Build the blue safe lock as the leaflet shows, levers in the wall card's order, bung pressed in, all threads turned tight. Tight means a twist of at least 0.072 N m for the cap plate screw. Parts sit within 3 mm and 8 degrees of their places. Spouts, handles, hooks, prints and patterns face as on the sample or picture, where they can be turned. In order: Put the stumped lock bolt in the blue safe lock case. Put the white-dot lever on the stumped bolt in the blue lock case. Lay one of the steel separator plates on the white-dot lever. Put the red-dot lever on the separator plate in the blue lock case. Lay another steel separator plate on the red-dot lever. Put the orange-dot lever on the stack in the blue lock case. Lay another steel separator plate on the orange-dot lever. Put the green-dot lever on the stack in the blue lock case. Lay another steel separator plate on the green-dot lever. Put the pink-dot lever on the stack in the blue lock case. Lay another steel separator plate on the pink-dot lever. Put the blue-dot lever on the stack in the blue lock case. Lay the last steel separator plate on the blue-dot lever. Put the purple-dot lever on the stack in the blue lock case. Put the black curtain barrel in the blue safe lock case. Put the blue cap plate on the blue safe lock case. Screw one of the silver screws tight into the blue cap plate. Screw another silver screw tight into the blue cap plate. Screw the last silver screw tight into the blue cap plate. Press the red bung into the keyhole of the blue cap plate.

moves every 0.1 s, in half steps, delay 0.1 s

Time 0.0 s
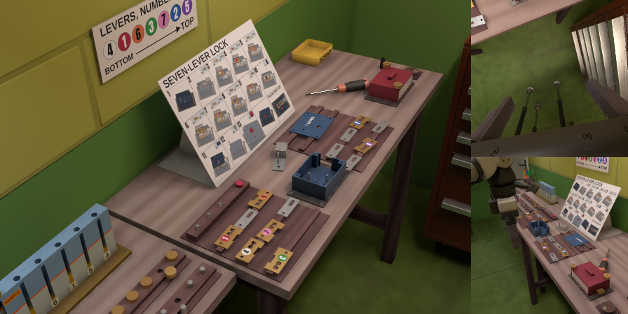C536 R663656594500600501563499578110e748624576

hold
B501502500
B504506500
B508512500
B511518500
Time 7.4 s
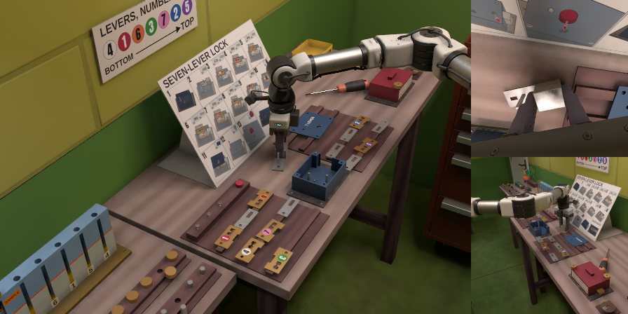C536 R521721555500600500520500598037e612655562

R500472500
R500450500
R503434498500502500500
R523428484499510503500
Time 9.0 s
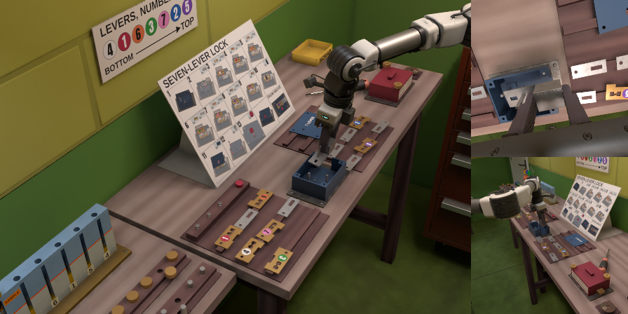C536 R548705536488599507554501584037e639643566

R500510500
R500512500
R500510500501500502500
R500508500
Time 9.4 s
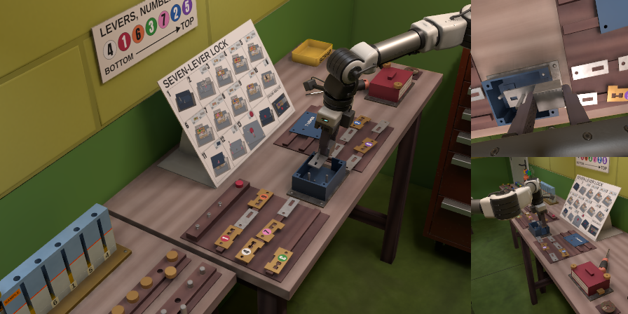C536 R548707536488599507554501584037e639644566

R500508500
R500508500
R500506500
R502502499
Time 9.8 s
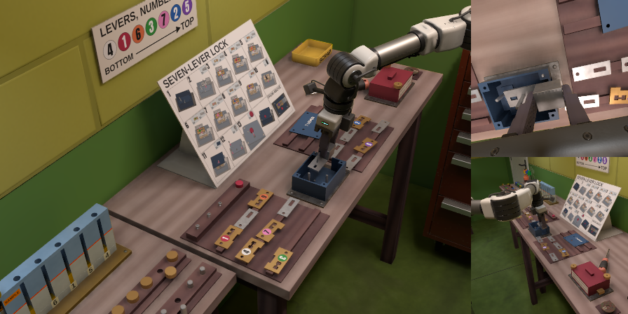C536 R548709536487599507554501584037e639645567

R503500498
R503504498499500498500
R502508499495500493500
R498514501492500488500
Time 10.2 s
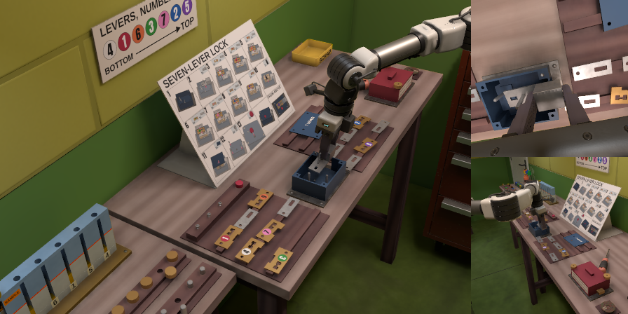C536 R548711536489599506554501584037e638645567

R498518501489500483500
R497522499491500487500
R498524501494500492500
R498526501
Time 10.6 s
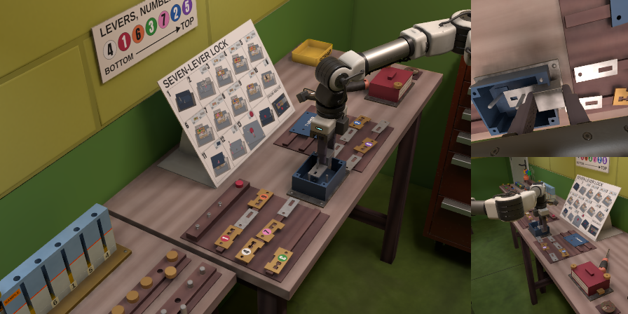C536 R548715536499600500554501584037e634648567

R500522500
R500514500
R500506500
hold
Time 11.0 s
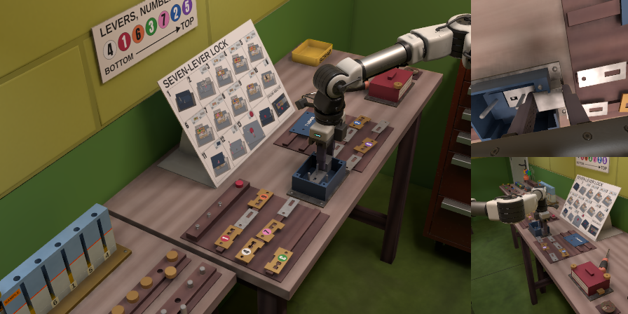C536 R548719536499600500554501584037e633650567

hold
R500500500500500500510
R500500500500500500507
hold
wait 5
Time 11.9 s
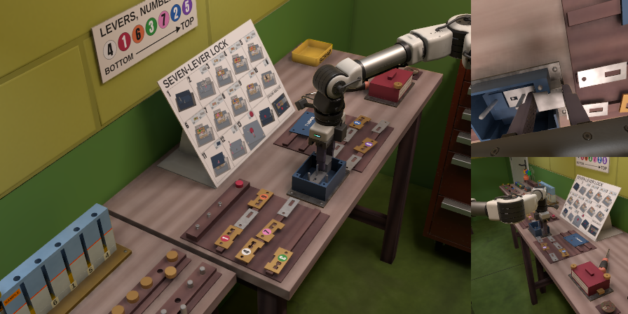C536 R548719536499600500554501584044e633650567

hold
hold
R500468500
R498436497500502500500
R481424476500510500500
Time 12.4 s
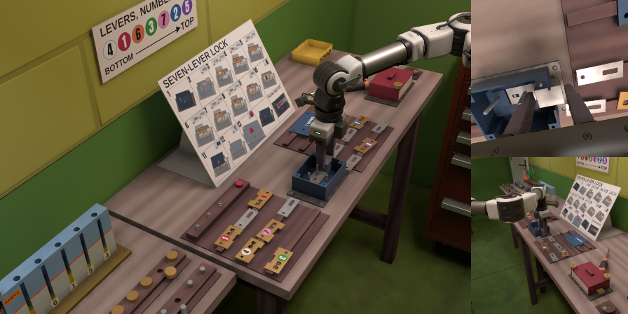C536 R548715536499600500554501584044e633649567

R462436448500522500500
R448462427501538497500
R440484415501552497500
R436496410500558500500
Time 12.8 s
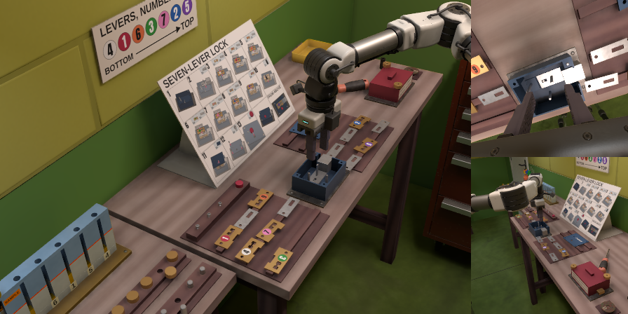C536 R538704522500600500574500567044e619640563

R436500410500560500500
R436502410500560500500
R435500409500560500500
R436500410500560500500
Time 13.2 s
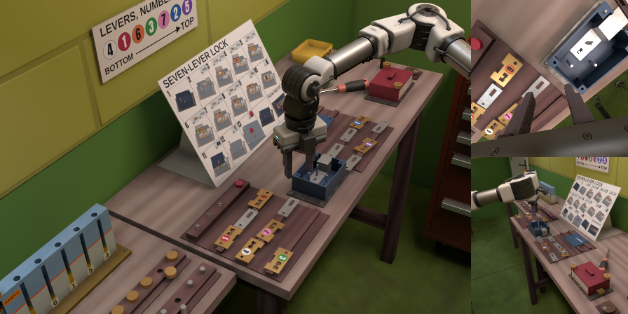C536 R525704502500600500595500530044e599638555

R436500410500560500500
R436500410500560500500
R438500409500560500500
R436506410500560500500
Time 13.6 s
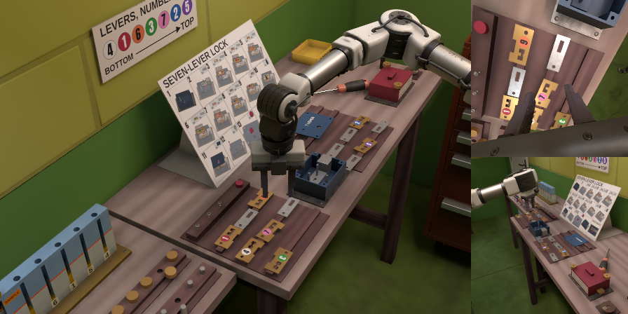C536 R513704485500600500600500493044e585637545

R437512412500558500500
R441528417500554500500
R449540426500546500500
R464542447501528502500
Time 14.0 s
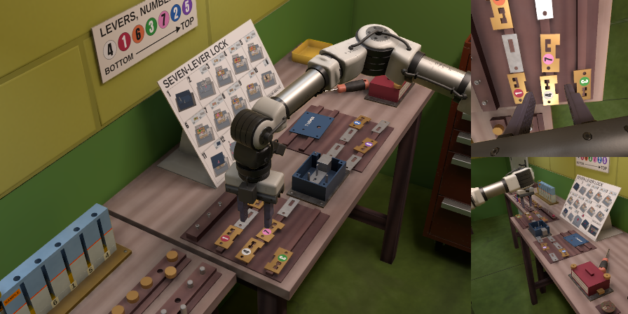C536 R500709465501600500587499450044e567640525

R479536469501512502500
R489520488
hold
hold
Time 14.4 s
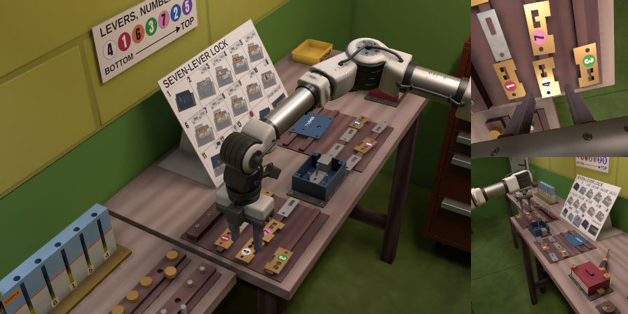C536 R497713461500600500584500446044e564642521

R500500500
R500502500
R499514498
R498528497
R498536497
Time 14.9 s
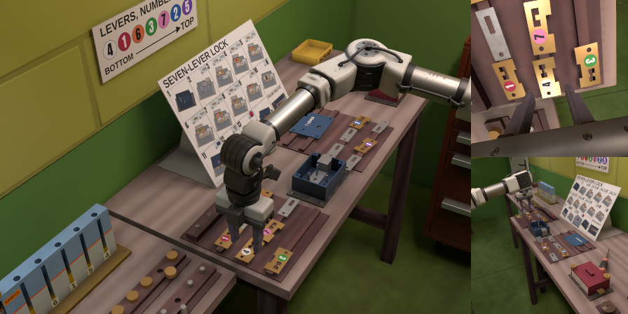C536 R496716461500600500584500446044e563644520

R499536498500502500500
R500524500
R500514500
R500506500
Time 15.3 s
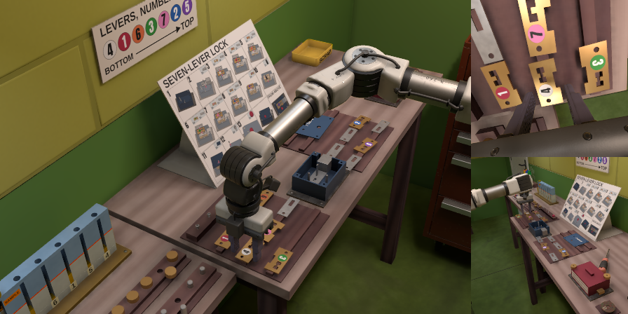C536 R496721461500600500584500445044e563646520

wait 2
R500500500500500500460
R500500500500500500460
R502500499500500500460
R502498499500500500460
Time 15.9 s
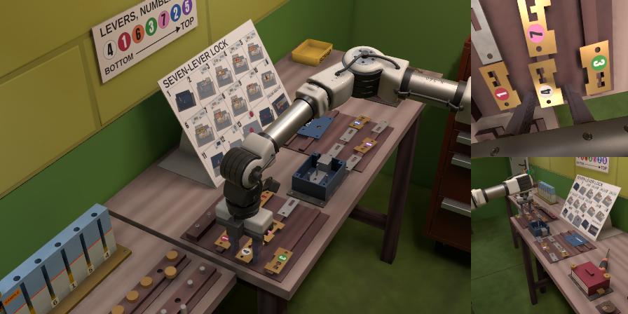C536 R496722461500600500584500445042e563647520

R500498500500500500490
R500500500500500500490
R500500500500500500490
hold
hold
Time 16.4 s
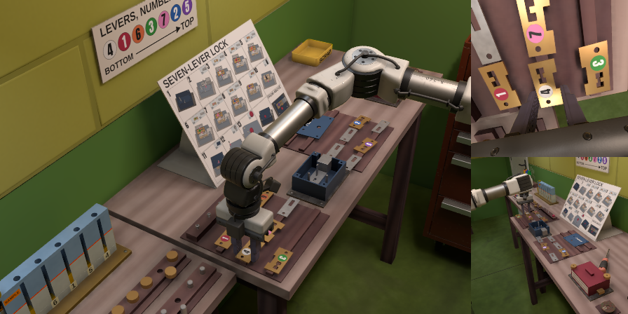C536 R496722460500600500584500445033e563647520

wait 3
R500480500
R502458503
R509434513
R519426528
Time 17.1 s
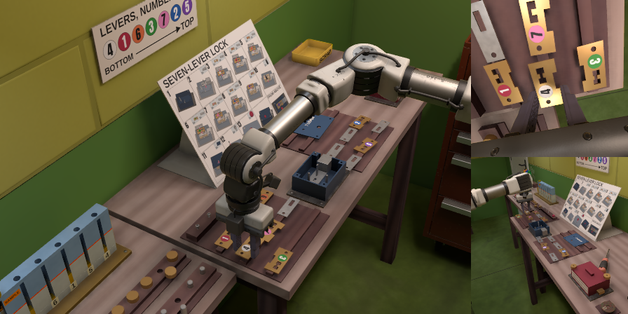C536 R497716461500600500584500445033e564643522

R538440552
R551462572
R558482581
R562494584
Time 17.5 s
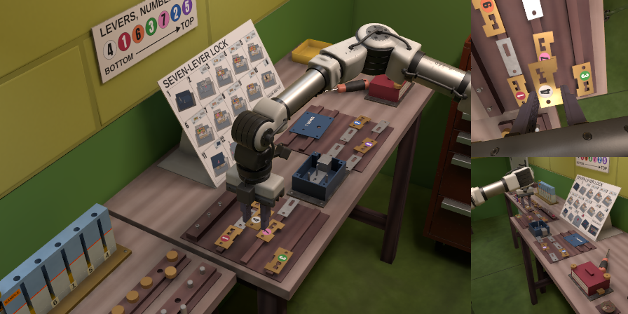C536 R503706471499600500584501445033e571637530

R562500584e572498570
R560500585
R560500585499498498500
R562500584
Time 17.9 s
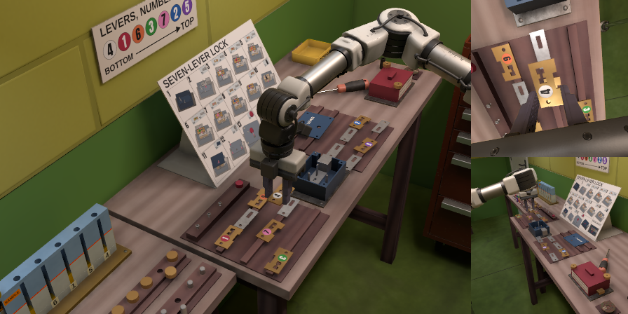C536 R518705491500600500584500445033e590635549

R562500584
R561504582
R557512580
R552520573
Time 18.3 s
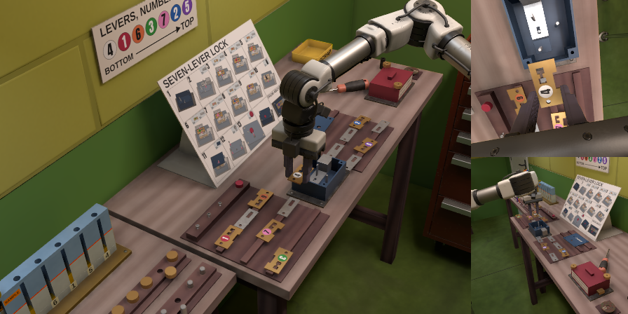C536 R530706508500600500584500446033e608635558

R540520555
R526518535
R513512515
hold
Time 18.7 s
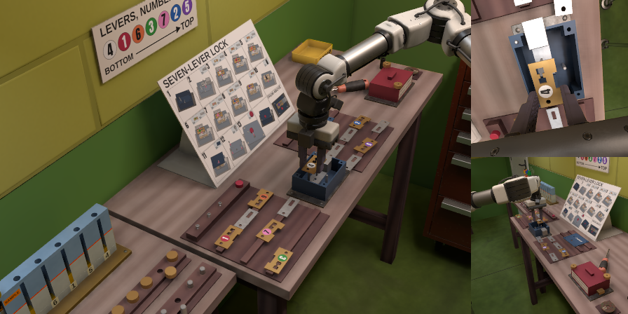C536 R538710519500600500584500446033e616637562

hold
hold
R500502500
R500506500
R500510500
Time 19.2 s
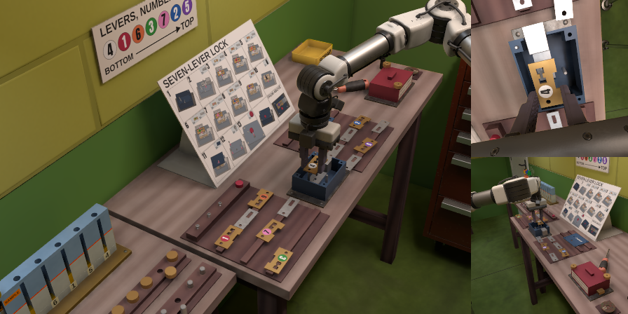C536 R538710519501600500584500446033e616637562

R500512500
R500518500
R500526500
R500530500
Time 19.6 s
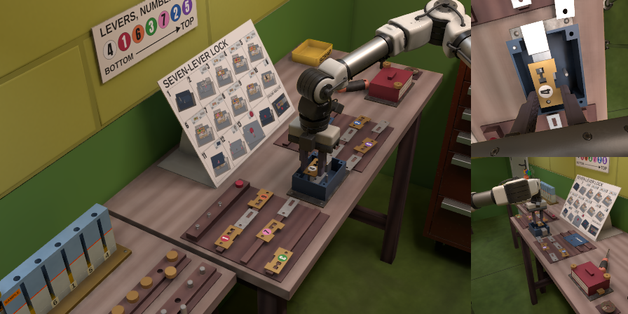C536 R538714519500600500584500446033e616639562

R500530500501500502500
R500528500
R500528500
R500520500
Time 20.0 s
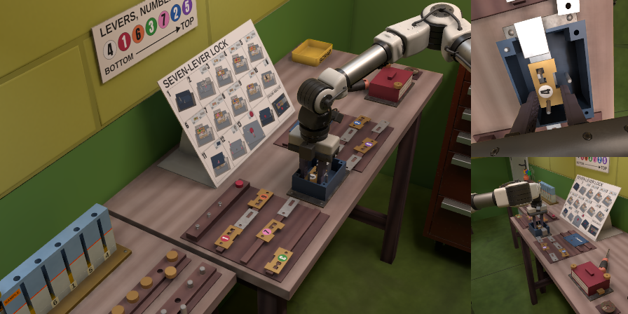C536 R538719519500600500584500446033e615641562

R500510500
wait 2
R500502500500500500510
R500502500500500500504
hold
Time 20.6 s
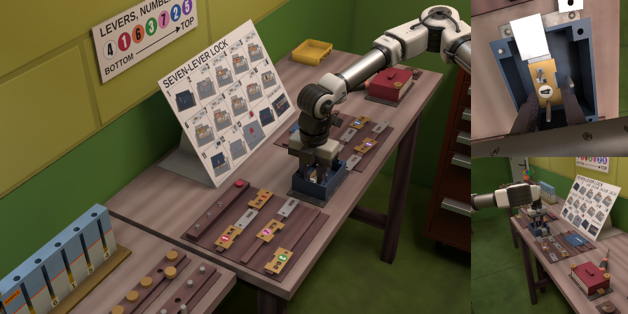C536 R538722519500600500584500446033e615642562

hold
hold
hold
hold
R500486500
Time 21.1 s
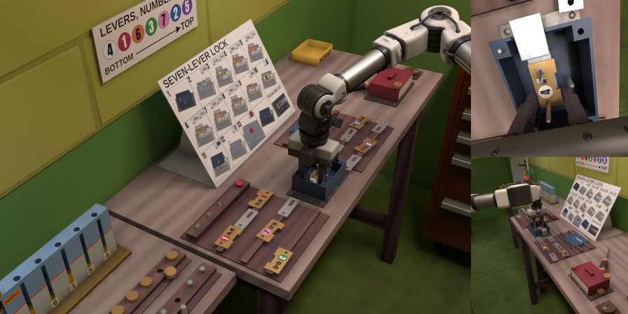C536 R538722519500600500584500446037e615642562

R500470500
R501450502
R503436508
R518438534
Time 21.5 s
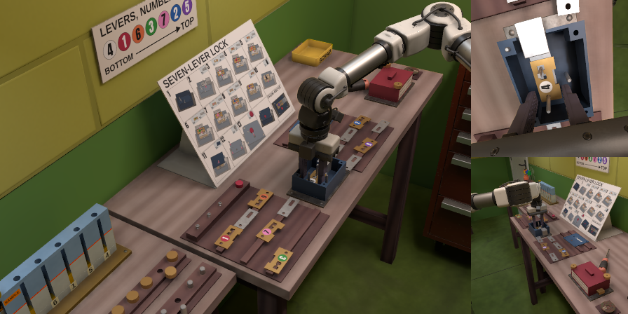C536 R538716519500600500584500446037e616639562

R537450565
R550474587
R554496594
R553518592
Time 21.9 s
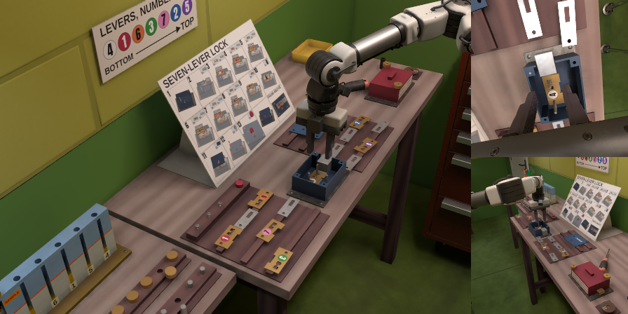C536 R545706533500600500584500446037e632635564

R549532585
R536534563
R523530540
R510518518
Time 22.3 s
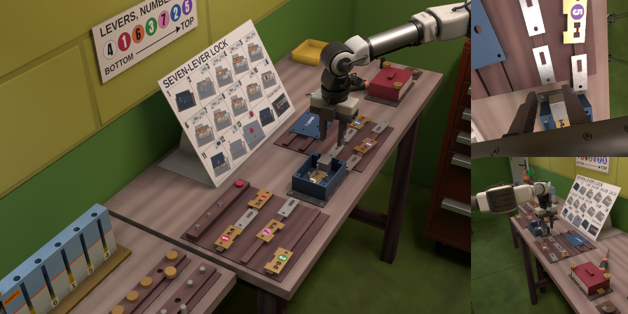C536 R554711548500600500584500446037e642638565

hold
hold
R500500500
R500504500
R500516500
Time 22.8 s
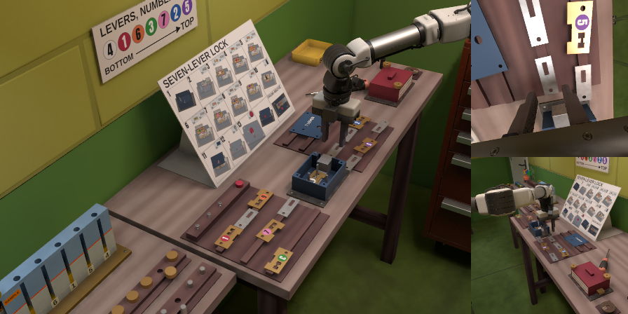C536 R555714551500600500584500446037e643639566

R499528498
R499536498
R499534498
R500526500500502500500
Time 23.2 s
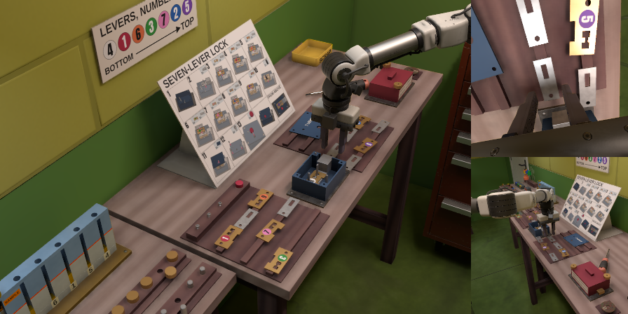C536 R555720551500600500584500446037e642642566

R500514500
R500506500
hold
hold
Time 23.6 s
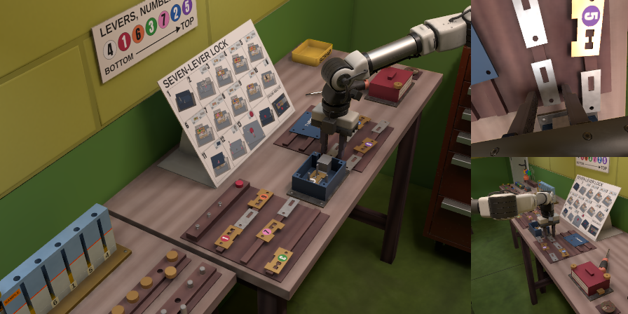C536 R555722551500600500584500445037e642643566

R500500500500500500463
hold
hold
hold
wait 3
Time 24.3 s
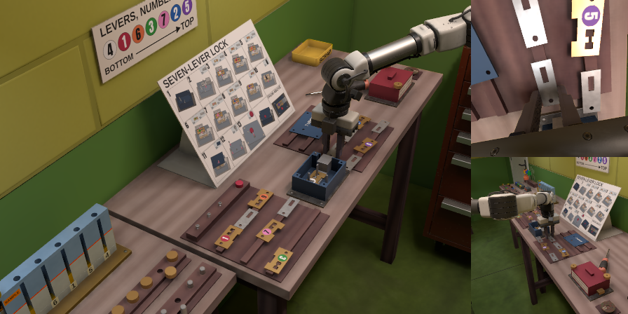C536 R555722551500600500584500445025e642643566

hold
R500480500
R499456498
R493436486
R482430471
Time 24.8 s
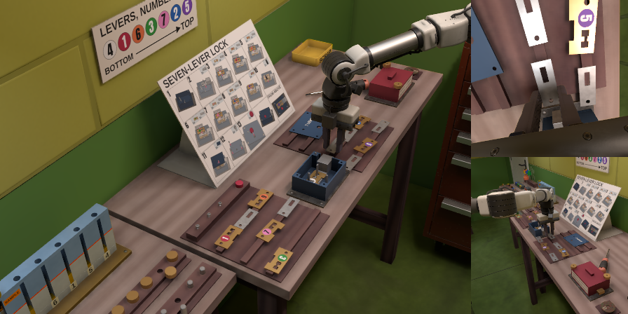C536 R554714550500600500584500445025e642639566

R469446448
R457468430
R450488420
R450500420500498500500
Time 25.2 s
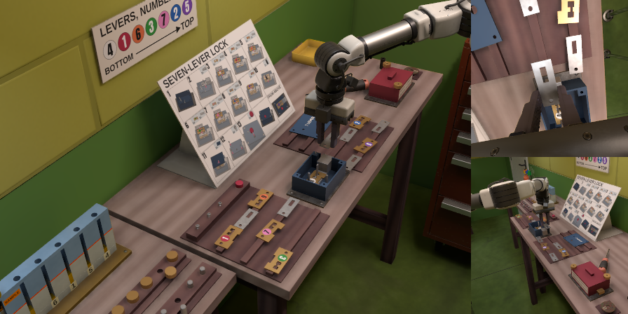C536 R546706536500600500584500445025e631635564

R455510424
R460514431
R468514447
R479512466
